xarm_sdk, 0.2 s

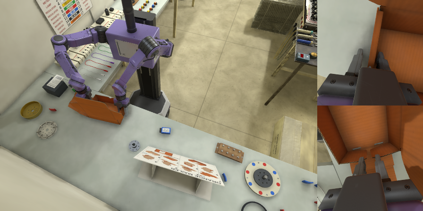R 529 -147 94, 6 1 -100, 100 7 6, 26. L 501 87 23, 42 15 -89, 10 -99 -12, 36. Base. Camera 967 559 1105, -48 -21 -85, -35 94 -3
right.set_servo_cartesian([528.9, -147.0, 93.7, 176.8, -0.4, 94.1])
right.set_gripper_position(232)
left.set_servo_cartesian([501.3, 87.5, 23.4, -172.1, -25.6, 2.1])
left.set_gripper_position(329)
base.move(0.0, 0.0, 0.0)

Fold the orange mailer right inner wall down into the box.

right.set_servo_cartesian([533.5, -168.2, 129.0, 179.8, -2.0, 77.9])
right.set_gripper_position(59)
left.set_servo_cartesian([505.0, 88.3, 14.1, -170.9, -27.7, 2.1])
